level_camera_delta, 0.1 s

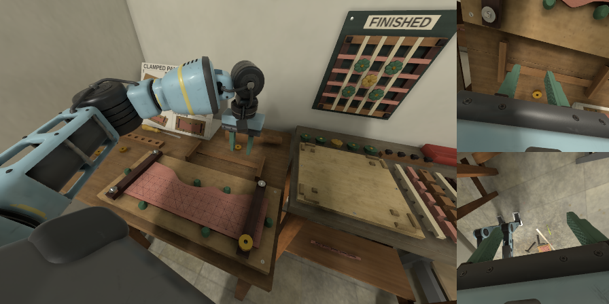R 464 273 -66, 0 100 0, 88 0 -47, 110. L 40 315 376, -1 100 -1, -94 -1 35, 42. Base. Head 29 41. Camera 1228, 0 66 75, 100 0 0

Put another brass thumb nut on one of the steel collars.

R500500500 L501511553501500500500 B500500500
